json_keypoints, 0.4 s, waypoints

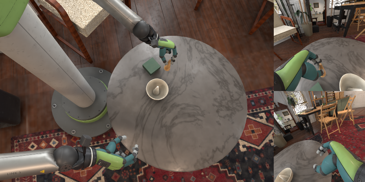R 391 -244 234, 39 65 -65, 86 -52 0, 38, tips 15 20 124, 24 73 125, 6 73 125, -10 40 66, -21 39 60. L 489 171 109, 28 -44 -85, -84 -54 0, 10, tips 15 -34 124, 24 -59 126, 6 -59 125, -10 -42 57, -22 -41 52. Camera 420 -251 930, -6 28 -96, 98 21 0
{"right": {"points": [344.4, -322.7, 311.4, 366.8, -229.4, 233.7, 416.1, -259.1, 233.6], "thumb": [14.7, 20.5, 124.0], "index": [23.9, 73.1, 125.3], "middle": [6.0, 73.1, 124.9], "ring": [-10.1, 40.1, 66.1], "little": [-21.4, 39.0, 59.9]}, "left": {"points": [455.3, 224.0, 211.4, 476.9, 162.9, 109.3, 502.1, 178.9, 109.4], "thumb": [15.1, -34.1, 124.2], "index": [23.7, -58.9, 125.6], "middle": [5.8, -59.1, 124.9], "ring": [-10.0, -42.0, 57.3], "little": [-21.6, -41.1, 52.2]}}

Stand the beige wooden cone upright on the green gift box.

{"right": {"points": [344.1, -322.8, 311.5, 366.4, -229.5, 233.8, 415.9, -259.4, 233.8], "thumb": [14.6, 20.4, 124.0], "middle": [6.0, 73.3, 124.9], "ring": [-10.2, 40.3, 66.1], "little": [-21.4, 38.9, 60.0]}, "left": {"points": [395.8, 225.0, 213.8, 417.4, 170.9, 108.4, 434.4, 181.4, 108.4], "thumb": [15.4, -41.1, 122.9], "index": [23.4, -56.1, 124.4], "middle": [6.0, -56.0, 124.1], "ring": [-10.1, -42.6, 56.8], "little": [-21.2, -40.7, 52.5]}}
